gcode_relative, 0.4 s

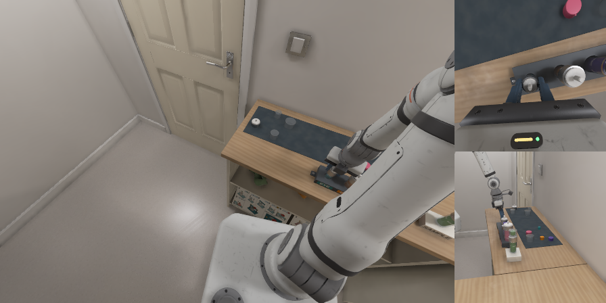R 418 -167 937, 19 -9 -98, -42 -91 0, 33. Base. Camera -7 166 1568, 55 12 -83, 22 -98 0

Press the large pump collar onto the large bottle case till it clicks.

G91 G1 X0.0 Y0.0 Z-1.6 A0.0 B0.0 C0.0 S45.6
